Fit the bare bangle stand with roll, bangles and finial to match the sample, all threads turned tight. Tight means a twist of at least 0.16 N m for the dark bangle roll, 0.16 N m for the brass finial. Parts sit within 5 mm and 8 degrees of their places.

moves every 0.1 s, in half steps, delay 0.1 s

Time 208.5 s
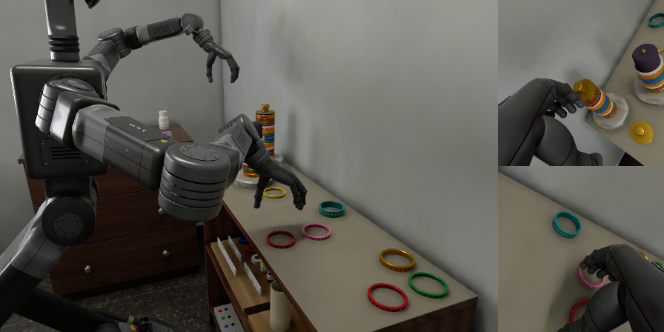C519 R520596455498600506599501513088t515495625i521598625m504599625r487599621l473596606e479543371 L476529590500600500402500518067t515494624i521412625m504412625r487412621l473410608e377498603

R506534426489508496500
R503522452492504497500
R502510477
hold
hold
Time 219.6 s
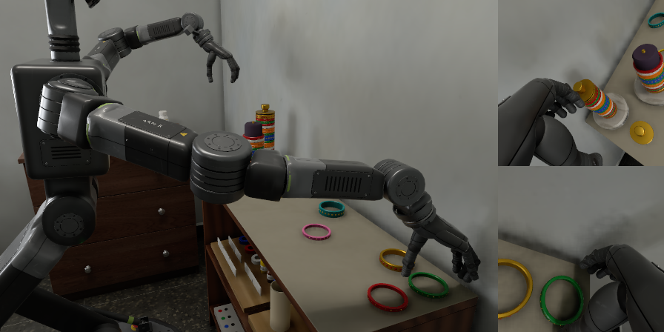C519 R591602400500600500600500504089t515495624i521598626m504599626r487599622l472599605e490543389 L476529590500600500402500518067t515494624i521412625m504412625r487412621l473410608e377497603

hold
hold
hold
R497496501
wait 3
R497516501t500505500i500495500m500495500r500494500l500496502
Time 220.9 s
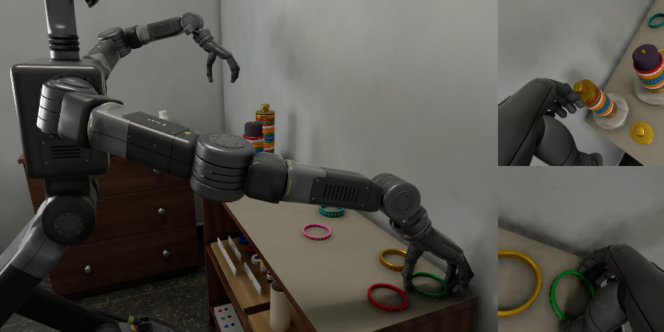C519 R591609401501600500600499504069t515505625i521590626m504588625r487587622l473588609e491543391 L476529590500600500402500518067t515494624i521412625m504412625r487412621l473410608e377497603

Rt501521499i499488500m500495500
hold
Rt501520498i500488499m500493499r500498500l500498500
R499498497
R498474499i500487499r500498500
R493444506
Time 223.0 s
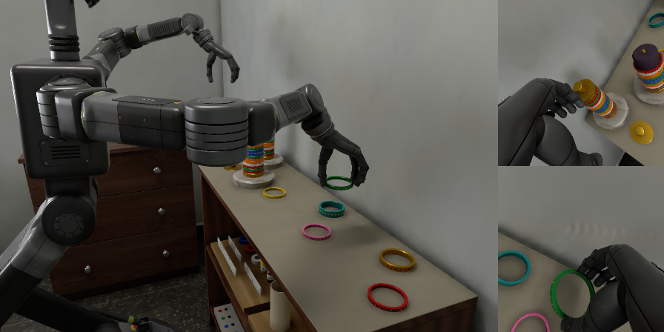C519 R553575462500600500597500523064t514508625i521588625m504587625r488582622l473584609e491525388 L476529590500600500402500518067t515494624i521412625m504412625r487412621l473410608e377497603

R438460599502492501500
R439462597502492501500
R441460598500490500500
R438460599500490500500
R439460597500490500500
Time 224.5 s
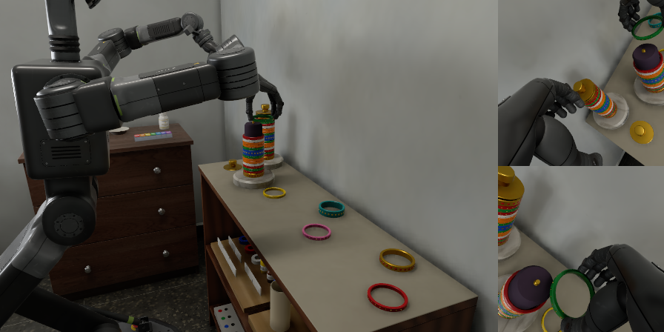C519 R508551537499600500589501545064t514508625i521588625m504587625r488582622l473584609e492510447 L476529591500600500402500518067t515494624i521412625m504412625r487412621l473410608e377497603

R478496530503496499500
hold
R499498497t502519498
hold
hold
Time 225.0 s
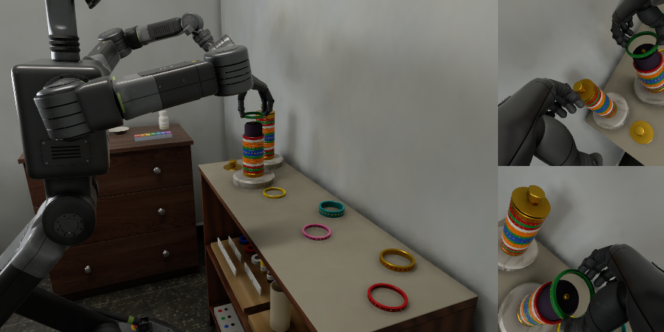C519 R505551543500600500588500547064t515508625i521588625m504587625r488582622l473584609e491510451 L476529590500600500402500518067t515494624i521412625m504412625r487412621l473410608e377497603

hold
Rt501517499
R498498493
Rt500516499i500488500
hold
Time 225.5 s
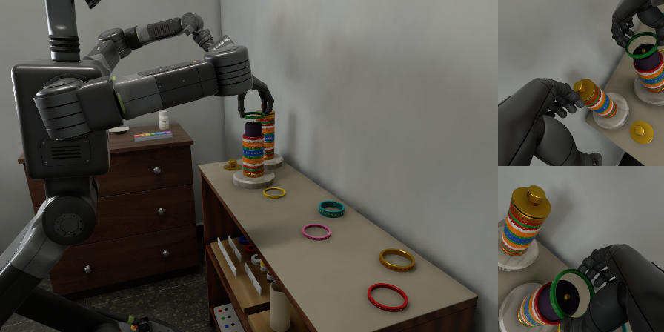C519 R505551542500600500588500547064t515508625i521588625m504587625r488582622l473584609e491510451 L476529591500600499402500518067t515494624i521412625m504412625r487412621l473410608e377497603

Rt501517499
hold
hold
R500516500
R499534502
R498544499
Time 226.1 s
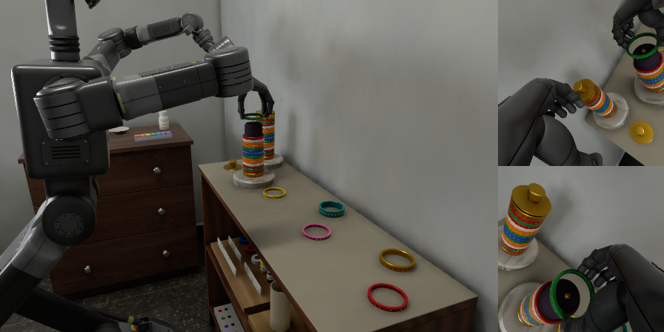C519 R505555543500600500588500547064t515508625i521588625m504587625r488582622l473584609e491512451 L476529590500600500402500518067t515494624i521412625m504412625r487412621l473410608e377497603

R498542499500500500500
R499542497
R499542497
R497528497
R499510497
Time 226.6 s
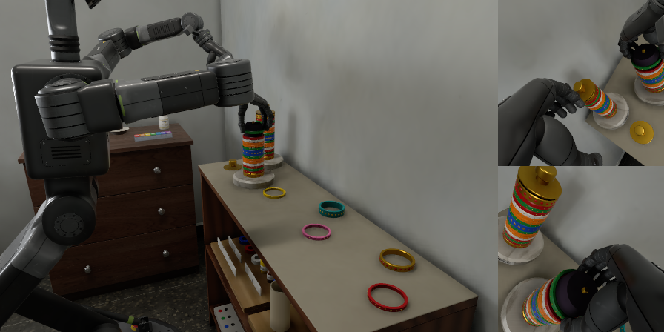C519 R505565543500600500588500547064t515508625i521588625m504587625r488582622l473584609e492517451 L476529590500600500402500518067t515494624i521412625m504412625r487412621l473410608e377497603

hold
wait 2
Rt500509500i500494500m500497500
Rt500501500i500499500m500499500
Rt500499500i500501500m500501500r500501500l500501500
Rt500499500i500502500m500502500r500502500l500502500
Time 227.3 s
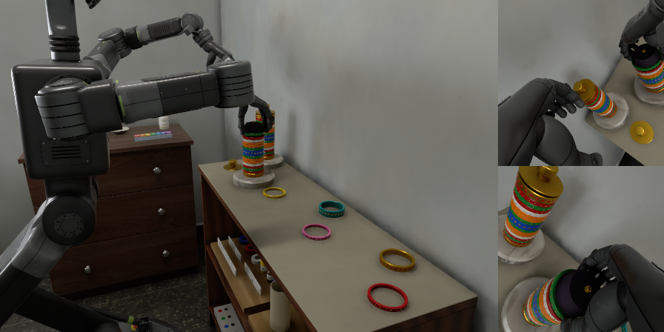C519 R505565543500600500588500547066t515506625i521589625m504587625r488582622l473584609e492517451 L476529590500600500402500518067t515494624i521412625m504412625r487412621l473410608e377497603

Rt500499500i500502500m500503500r500503500l500503500
Rt500498500i500503500m500503500r500504500l500503500
Rt500491500i500508500m500508500r500513500l500511497
Rt500490500i500508500m500508500r500513500l500512496
Ri500505500m500506500r500510500
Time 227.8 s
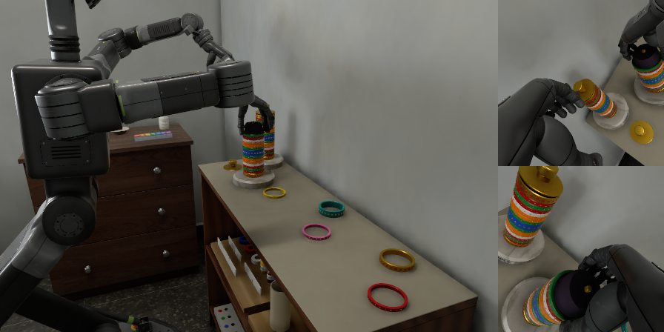C519 R505565543500600500588500547080t515500625i522596625m504595625r487592622l472594607e492517451 L476529590500600500402500518067t515494624i521412625m504412625r487412621l473410608e377497603

hold
R506492483
R519484460
R534476431
R543476407500502500500
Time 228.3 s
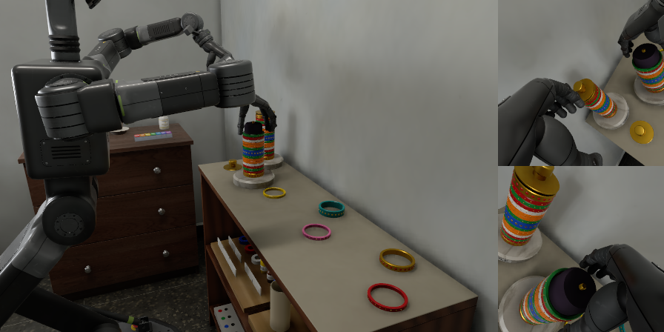C519 R507564538500600500588500547089t515495625i522599625m504598625r487599622l472599605e494516444 L476530591500600499402500518067t515494624i521412625m504412625r487412621l473410608e377497603

R548488394
R544506391500504500500
R543522390500504500500
R543528388500506500500
R543530390499506502500
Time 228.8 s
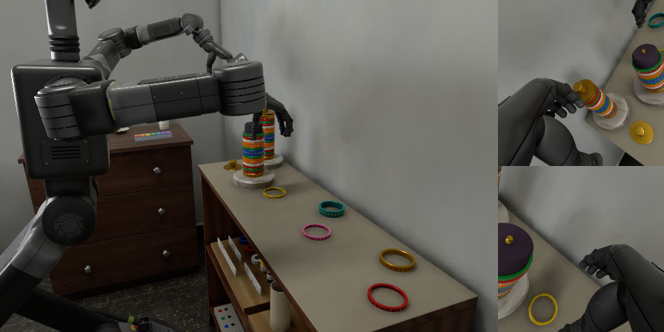C519 R519565513500600501589499545089t515495625i522599625m504598625r487599622l472599605e498518418 L476529590500600500402500518067t515494624i521412625m504412625r487412621l473410608e377498603

R543530390499506502500
R543530390500506500500
R543528390
R543528390500504500500
R543528388500506500500
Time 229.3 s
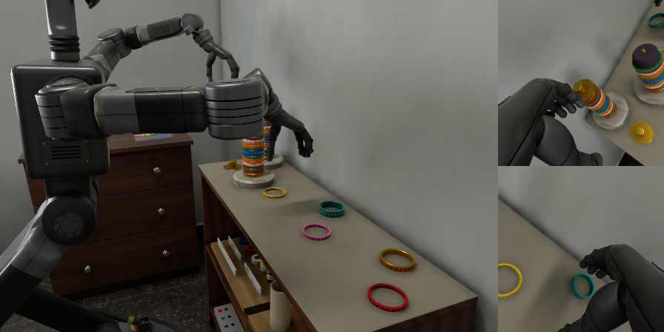C519 R530572486500600501591500541089t515495625i522599625m504598625r487599622l472599605e494523394 L476529590500600499402500518067t515494624i521412625m504412625r487412621l473410608e377498603

R543528390500506500500
R543530390498506499500
R542528392500506500500
R543528390500506500500
R543528390500506500500
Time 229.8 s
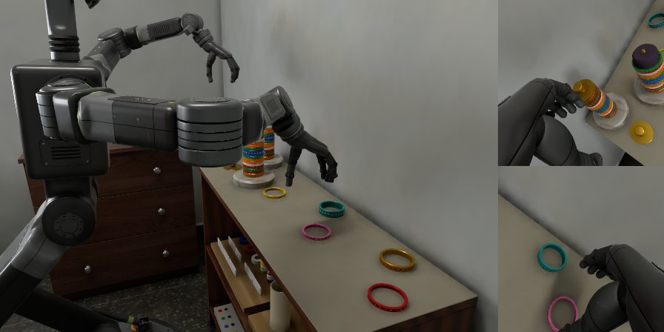C519 R540580459500600500593500536089t515495625i522599625m504598625r487599622l472599605e485527375 L476529590500600500402500518067t515494624i521412625m504412625r487412621l473410608e377498603

R543528390500506500500
R543530390500506500500
R542528392500506500500
R543528390
R543528390500506500500e474502473
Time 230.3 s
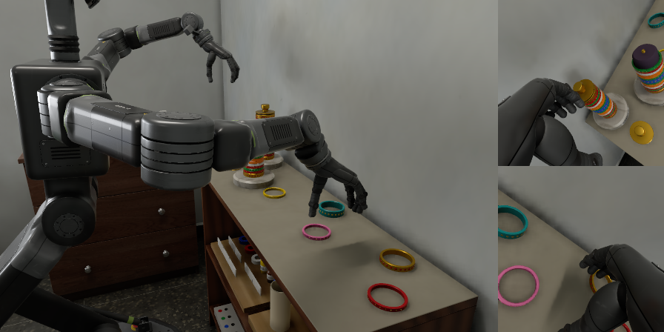C519 R551588432499600500595501532089t515495625i522599625m504598625r487599622l472599605e476529364 L476529590500600500402500518067t515494624i521412625m504412625r487412621l473410608e377498603

R543528390e480500480
R541528394501506498500
R541532394499506497500
R541536394498508499500
R537536405500506500500
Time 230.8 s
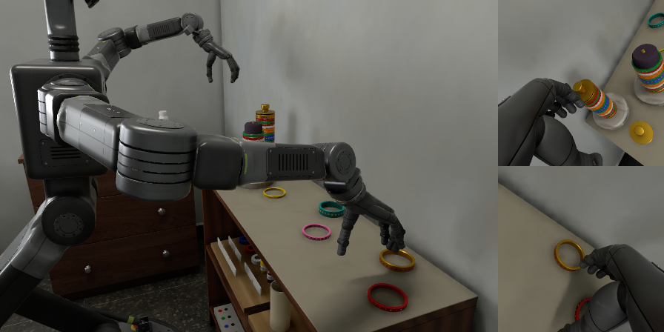C519 R562596405500600500596500527089t515495625i522599625m504598625r487599622l472599605e472531361 L476529590500600500402500518067t515494624i521412625m504412625r487412621l473410608e377497603

R530530426500504500500
R519520454
R508508479499502497500
hold
hold
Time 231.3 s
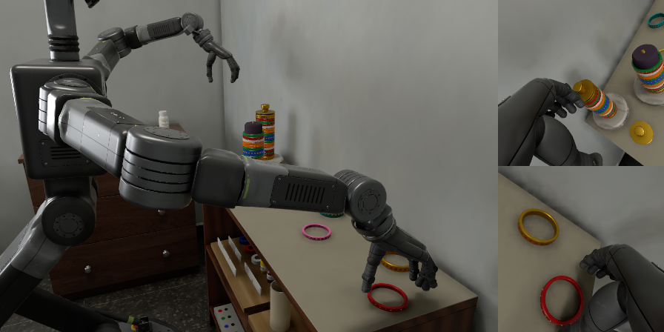C519 R568602391500600500597500524089t515495625i522599625m504598625r487599622l472599605e473533362 L476529590500600500402500518067t515494624i521412625m504412625r487412621l473410608e377497603

hold
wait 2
R499498502
R499498504
hold
hold
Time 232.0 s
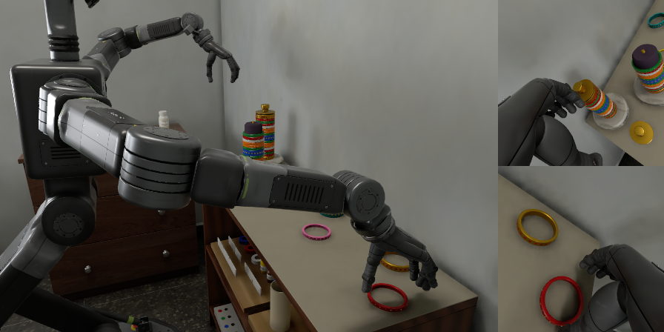C519 R568602392500600500597500524089t515495625i522599625m504598625r487599622l472599605e473533362 L476529590500600500402500518067t515494624i521412625m504412625r487412621l473410608e377497603

hold
R496516499t500502500i499497500m500497500r500498500l500498501
R494534498t500508500i499491500m500491500r500492500l500493503
R494540498t500511500i500488500m500488500r500489500l500490504
R498530499t500510500i500489500m500490500r500489500l500490503
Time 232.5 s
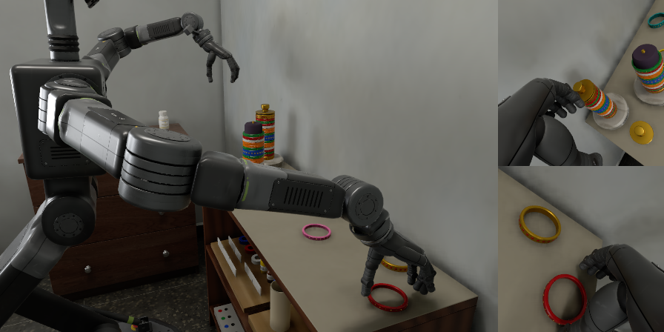C519 R567606392500600500597500524076t515500625i521592625m504592625r487593622l472594607e473534362 L476529590500600500402500518067t515494624i521412625m504412625r487412621l473410608e377497603

R498516499500500500500t500503500i500495500m500495500r500496500
Rt500503500i500499500m501500500r500495500l500496500
Rt501511500i500495500m500499500
Rt501519500i500491500m500497500
Rt501521499i500489500m500495500
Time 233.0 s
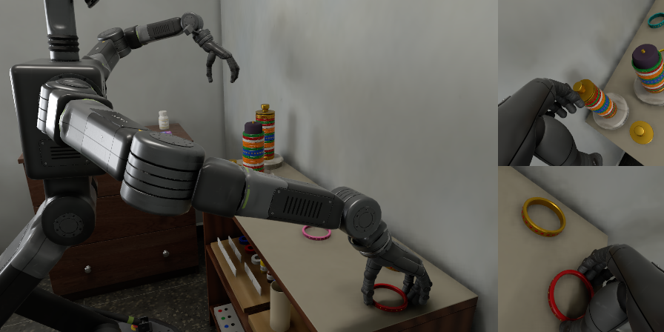C519 R567609391500600500597500524067t515505624i521588625m504587625r488583622l472585609e473535363 L476529590500600500402500518067t515494624i521412625m504412625r487412621l473410608e377497603

R497498501t501521499i500487500m500493500r500498500l500499500
R497474501m500493499l500498500
R495446509
R486426533500498500500
R473428562
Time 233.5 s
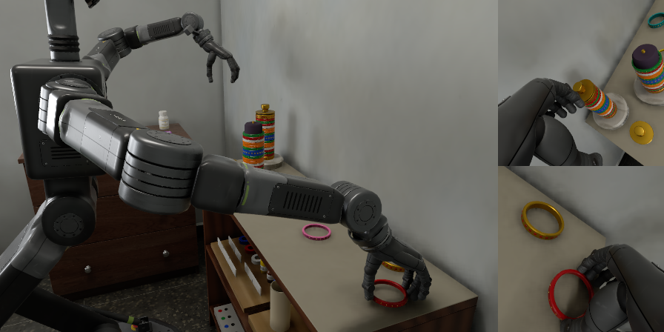C519 R567603393500600500597500524065t515506625i522588626m504586625r488581622l472583609e472532361 L476529590500600500402500518067t515494624i521412625m504412625r487412621l473410608e377497603

R464438587500496500500e496474494
R460450598500496500500
R456460603500494500500
R454462607
R454460607502494501500
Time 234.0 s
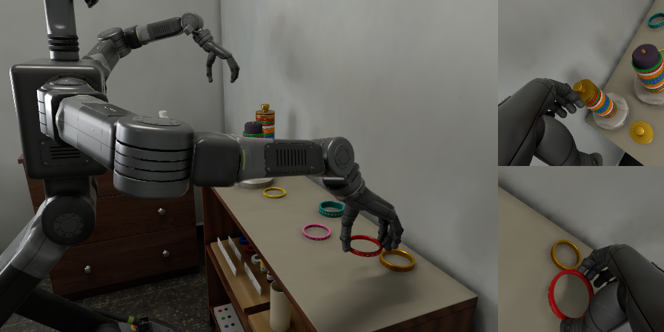C519 R557590415500600500596500528065t515506625i522587626m504586625r488581622l472583609e472528361 L476529590500600500402500518067t515494624i521412625m504412625r487412621l473410608e377497603

R455460605
R455460605499494502500
R456460607500494500500e534486536
R454462607500494500500t503520498i499487499e537484544
R456462603500496500500e537484545
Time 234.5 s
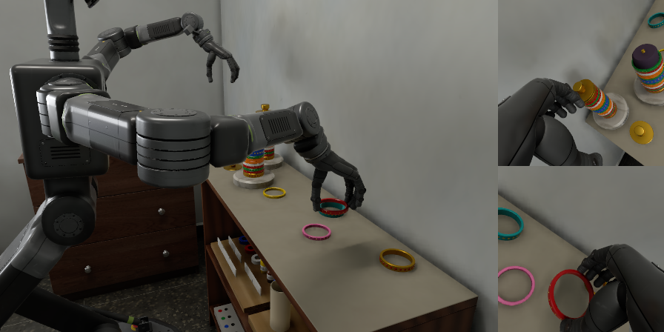C519 R547580441500600500595500532065t515506625i522587626m504586625r488581622l472583609e480526369 L476529590500600500402500518067t515494624i521412625m504412625r487412621l473410608e377497603

R456460603499496502500
R455460605499494502500
R454460607500494500500
R455460605502494501500t500519499i499488500
R456462603
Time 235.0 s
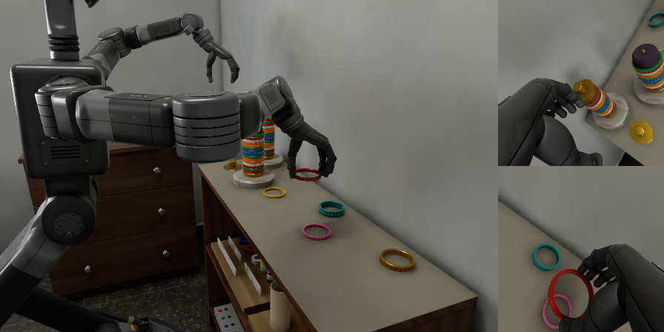C519 R536571468500600500593500536065t516506624i521587625m504586625r488581622l472583609e490522384 L476529590500600500402500518067t515494624i521412625m504412625r487412621l473410608e377497603

R455460605500496500500
R453460604500494500500e529470589
R453460604500494500500
R456460603500496500500
R454462602500496500500
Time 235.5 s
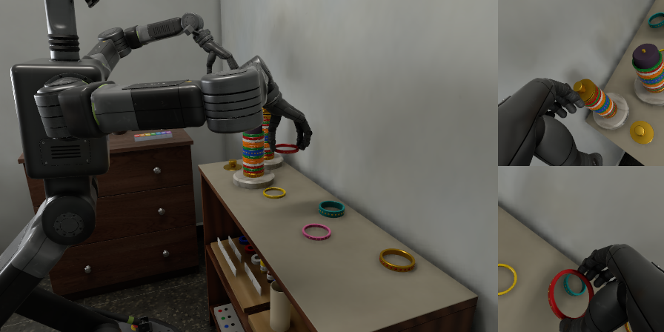C519 R525562494499600500592501540065t516506624i521588625m504586625r488581622l472583609e496516407 L476529590500600500402500518067t515494624i521412625m504412625r487412621l473410608e377497603

R454460602503494499500
R456460603503494499500
R456464601501496498500
R453472604500494500500
R452482606500494500500
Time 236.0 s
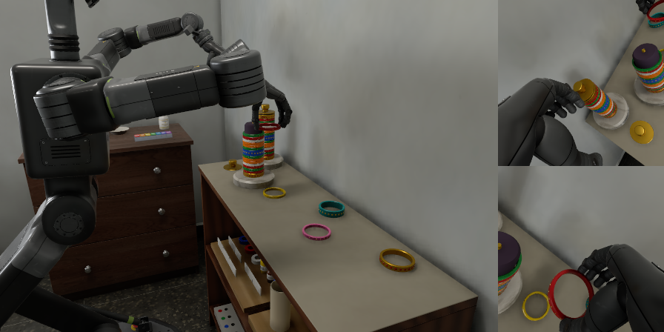C519 R514553520500600500590500543065t516506624i521588625m504586625r488581622l472583609e496510432 L476529590500600500402500518067t515494624i521412625m504412625r487412621l473410608e377497603

R456488603500494500500t499520499
R462494586503496499500
R471496562503496499500
R484498532
hold
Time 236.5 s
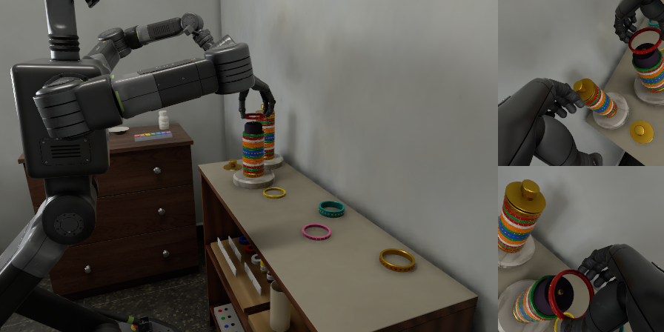C519 R505551542500600500588500547065t514506624i521588625m504586625r488581622l472583609e491509451 L476530591500600499402500518067t515494624i521412625m504412625r487412621l473410608e377497603

hold
hold
Rt502520499i500487500
hold
hold
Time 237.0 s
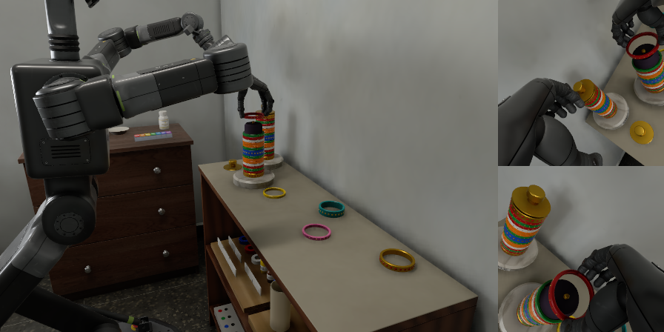C519 R505551543500600500588500547065t514506624i521587625m504586625r488581622l472583609e491509451 L476529590500600500402500518067t515494624i521412625m504412625r487412621l473410608e377497603

R500498496
hold
hold
hold
R499514497
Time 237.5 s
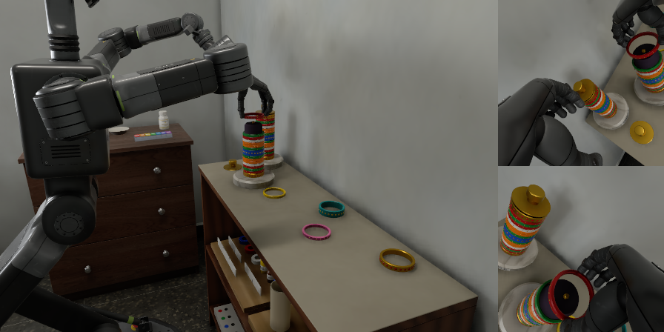C519 R505551542500600500588500547065t514506624i521587626m504586625r488581622l472583609e491509451 L476529590500600500402500518067t515494624i521412625m504412625r487412621l473410608e377497603

R501530498
R501540496
R501536496t503520498
R499534497
R499532497
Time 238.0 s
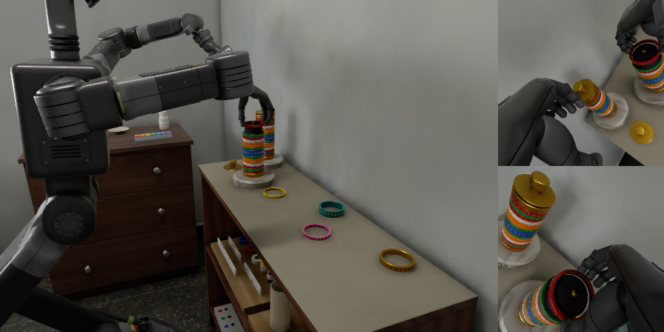C519 R505560542500600500588500547065t515507624i521588626m504586625r488581622l472583609e492513451 L476529590500600500402500518067t515494624i521412625m504412625r487412621l473410608e377497603

R499520497
R499506497
hold
Rt501519499
hold
R499498497t500509500i499494500m500497500
Rt500501500i500501500m500500501
Rt500499500m500501500r500501500l500501500
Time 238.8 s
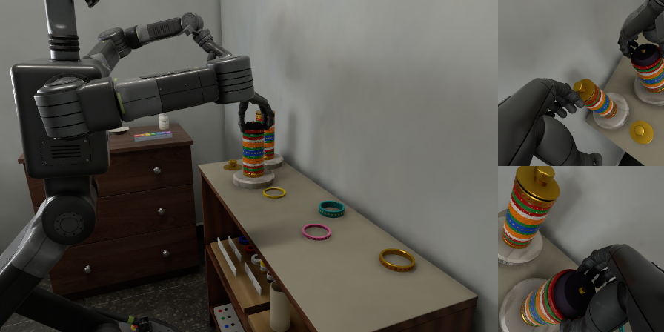C519 R505563543500600500588500547066t515506624i521588626m504586625r488581622l472583609e492515451 L476529590500600500402500518067t515494624i521412625m504412625r487412621l473410608e377497603

Rt500499500i500501500m500501500r500502500l500502500
Rt500498500i500502500m500502499r500503500l500503500
Rt500498500i500503500m500503500r500504500
Rt500492500i500508500m500508500r500513500l500510498
Rt500491500i500508500m500509500r500514500l500512496
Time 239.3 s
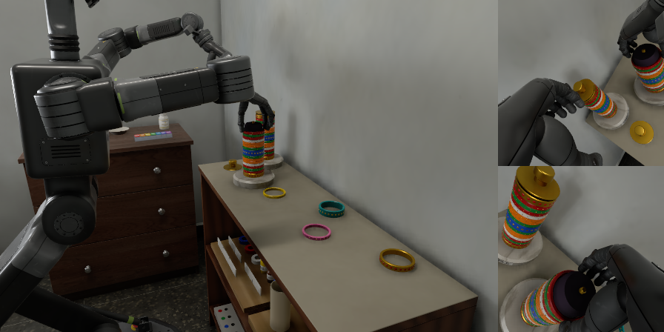C519 R505563543500600500588500547073t515503624i521592626m504590625r487586622l472586609e492515451 L476529590500600500402500518067t515494624i521412625m504412625r487412621l473410608e377497603

Rt500494500i500504500r500511499
Ri500501500l500504498
R506492485
R518484462
R533476433
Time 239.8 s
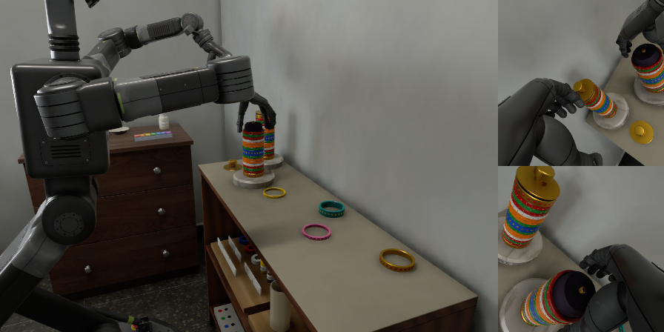C519 R506563541500600500588500547088t515495624i521599626m504598625r487599621l473596606e493514448 L476529591500600499402500518067t515494624i521412625m504412625r487412621l473410608e377497603

R545476412500502500500
R553488402
R557508402500504500500
R559526404499504502500
R560532407499504502500
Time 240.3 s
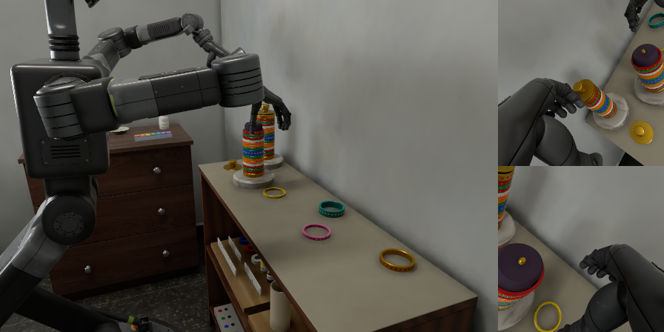C519 R518561520500600501589500545088t515495624i521599626m504598625r487599621l472597606e497515426 L476529590500600500402500518067t515494624i521412625m504412625r487412621l473410608e377497603

R561534405500504500500
R559534404500504500500
R559534402500506500500
R559532404
R561532405500504500500
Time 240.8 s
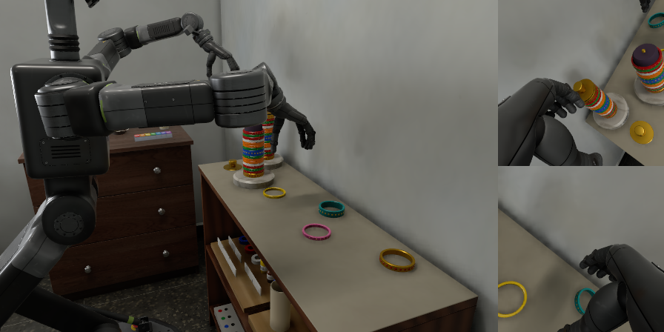C519 R533570497499600500591500542088t515495624i521599626m504598625r487599621l472597606e497520405 L476529590500600500402500518067t515494624i521412625m504412625r487412621l473410608e377497603

R560534407500506500500
R561534405
R561534403498506499500
R559532404
R558532406501506498500
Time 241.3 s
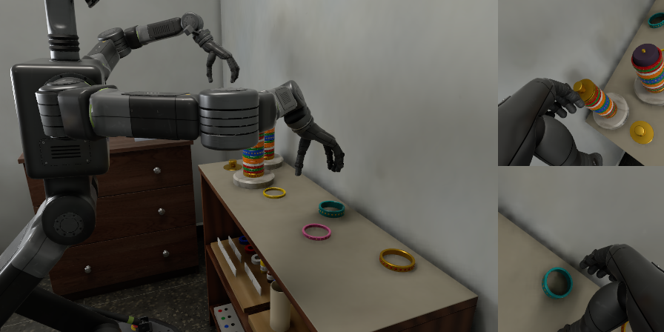C519 R549579474499600500592501538088t515495624i521599626m504598625r487599621l472597606e493525391 L476529590500600500402500518067t515494624i521412625m504412625r487412621l473410608e377497603

R559534404
R561534405500506500500
R561534405500506500500
R560532407
R557532408501504498500
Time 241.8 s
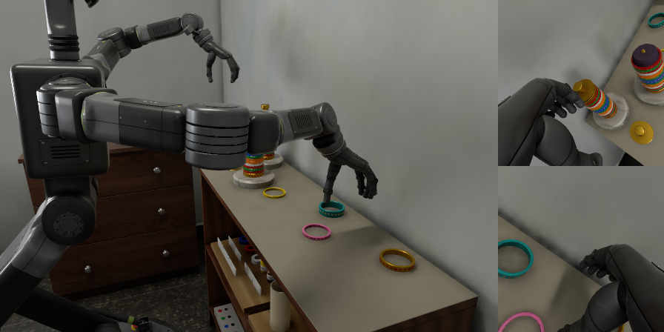C519 R564587450499600500594501534088t515495624i521599626m504598625r487599621l472597606e489530383 L476529590500600500402500518067t515494624i521412625m504412625r487412621l473410608e377497603

R560532407500506500500
R560536407500506500500
R558538411501504498500
R549536420499504497500
R539530434499504497500
